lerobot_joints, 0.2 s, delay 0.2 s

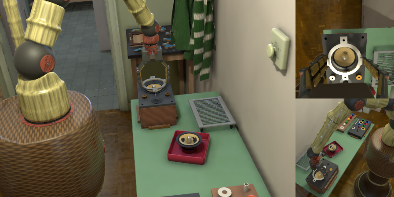R joints -41 34 34 78 0 34 -41, 495 412 154, 0 0 -100, 99 -14 0, 115. Torso joints 371. Base. Camera 187 -1089 956, 15 85 -50, 97 -22 -7
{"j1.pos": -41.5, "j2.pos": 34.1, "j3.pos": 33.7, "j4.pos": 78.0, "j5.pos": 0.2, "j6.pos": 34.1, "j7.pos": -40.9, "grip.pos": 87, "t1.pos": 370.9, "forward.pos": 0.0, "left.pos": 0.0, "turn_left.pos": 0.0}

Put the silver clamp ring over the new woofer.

{"j1.pos": -41.5, "j2.pos": 34.7, "j3.pos": 33.6, "j4.pos": 77.4, "j5.pos": 0.2, "j6.pos": 34.2, "j7.pos": -40.3, "grip.pos": 84, "t1.pos": 371.0, "forward.pos": 0.0, "left.pos": 0.1, "turn_left.pos": 0.0}
